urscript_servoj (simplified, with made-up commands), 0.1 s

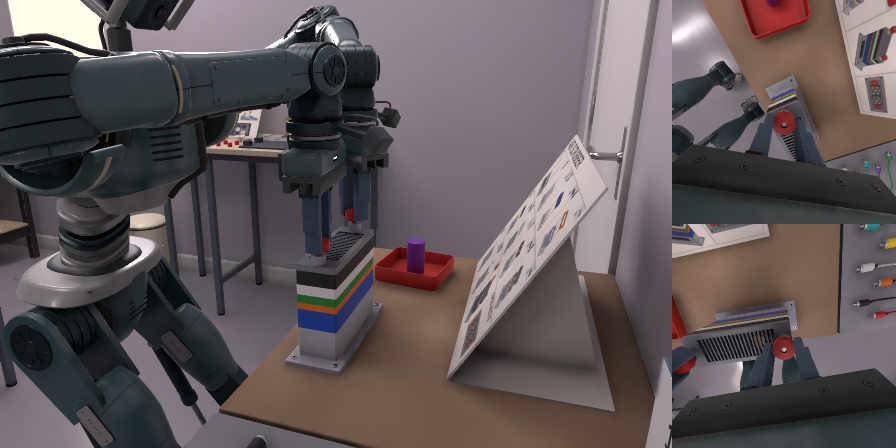R joints 105 52 -94 112 -79 93 65, 415 -209 174, 1 0 -100, -8 -100 0, 27. L joints 117 -1 -111 80 -59 77 116, 436 -66 175, 0 1 -100, 69 -72 -1, 28. Torso joints 353. Base. Camera 573 -824 393, -20 93 -30, 98 21 -1
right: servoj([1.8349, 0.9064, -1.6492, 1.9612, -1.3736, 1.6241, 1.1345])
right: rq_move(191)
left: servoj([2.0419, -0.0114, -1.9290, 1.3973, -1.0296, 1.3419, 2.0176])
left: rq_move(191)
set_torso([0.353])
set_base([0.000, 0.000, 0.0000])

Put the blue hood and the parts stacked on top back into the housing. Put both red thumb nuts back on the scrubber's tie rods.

right: servoj([1.8592, 0.9069, -1.6874, 1.9592, -1.3616, 1.5999, 1.6061])
right: rq_move(209)
left: servoj([1.9986, 0.0005, -1.8834, 1.3922, -1.0797, 1.3721, 1.5535])
left: rq_move(209)
